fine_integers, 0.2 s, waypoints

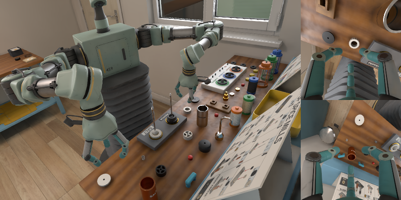R 595 -258 235, 0 0 -100, -27 96 0, 64, tips 0 -40 146, 34 20 147, -34 20 147. L 373 238 102, -16 7 -98, 90 -41 -18, 50, tips 0 33 147, 28 -16 147, -28 -17 147. Base. Camera 1023 -326 680, -73 39 -56, 54 84 -11
59502,-25799,23549,-4295,31073,23,6369,0,-4008,14639,3447,1955,14676,-3446,1996,14685,37326,23806,10213,-25149,-16185,1491,4976,0,3291,14662,2845,-1639,14670,-2840,-1659,14675,0,0,0

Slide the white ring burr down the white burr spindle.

59490,-25811,23555,-4295,31075,20,6385,0,-4023,14640,3464,1955,14672,-3464,2018,14686,37312,23799,6482,-25188,-16197,1444,5007,0,3281,14662,2832,-1632,14600,-2845,-1673,14669,2,-4,-3
